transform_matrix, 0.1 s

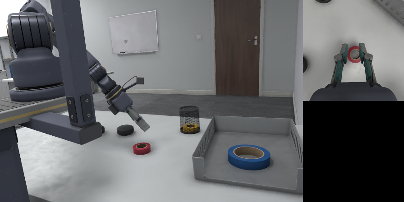R 418 -33 85, 38 -44 -81, -60 -79 14, 27. Camera -168 -562 349, 75 62 -23, 62 -78 -8
matrix: 0.705 -0.596 0.384 0.418 -0.429 -0.790 -0.438 -0.033 0.565 0.144 -0.813 0.085; gripper: 0.027

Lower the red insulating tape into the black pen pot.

matrix: 0.724 -0.567 0.393 0.412 -0.406 -0.811 -0.421 -0.017 0.558 0.145 -0.817 0.070
